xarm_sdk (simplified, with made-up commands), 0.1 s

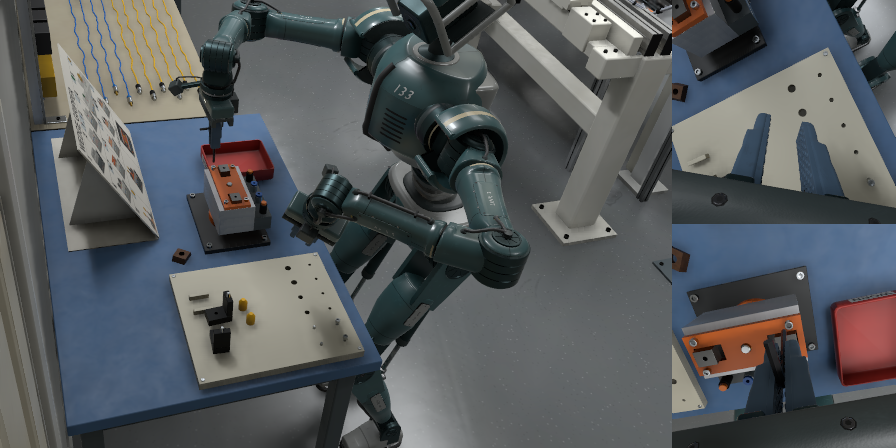R 473 -96 173, 1 0 -100, 3 -100 0, 5. L 369 220 156, 0 -48 -88, -77 56 -31, 24. Base. Camera 821 1250 1155, -34 -68 -65, -93 34 13
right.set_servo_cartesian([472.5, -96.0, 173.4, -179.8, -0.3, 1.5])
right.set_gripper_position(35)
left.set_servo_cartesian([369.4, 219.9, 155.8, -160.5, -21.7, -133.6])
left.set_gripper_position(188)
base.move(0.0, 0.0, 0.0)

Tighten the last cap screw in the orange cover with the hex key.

right.set_servo_cartesian([471.9, -101.4, 165.7, -179.8, -0.3, 13.1])
right.set_gripper_position(0)
left.set_servo_cartesian([369.5, 220.0, 155.8, -160.5, -21.7, -133.6])
base.move(-0.1, 0.0, 0.0)
